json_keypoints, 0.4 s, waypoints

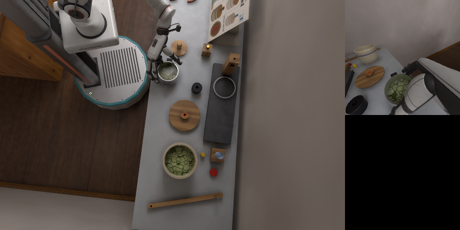R 421 -335 74, 30 -60 -74, -89 -45 0, 136, tips 21 -16 175, 34 148 177, 9 149 178, -14 57 94, -30 56 85. Base. Camera 347 -760 1209, 4 16 -99, 98 -20 1
{"arm": {"points": [384.9, -263.4, 163.4, 490.7, -300.1, 74.2, 351.0, -370.1, 74.1], "thumb": [21.4, -15.8, 175.2], "index": [34.0, 148.3, 177.0], "middle": [8.8, 149.1, 178.0], "ring": [-14.2, 57.3, 93.9], "little": [-29.8, 55.5, 85.0]}, "base": [0.0, 0.0, 0.000]}

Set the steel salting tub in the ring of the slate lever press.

{"arm": {"points": [385.0, -263.4, 163.5, 481.9, -304.5, 74.3, 360.2, -365.6, 74.1], "thumb": [21.5, -0.3, 176.6], "index": [33.9, 131.6, 178.3], "middle": [8.8, 135.6, 177.9], "ring": [-13.9, 57.1, 94.4], "little": [-30.2, 55.3, 84.4]}}
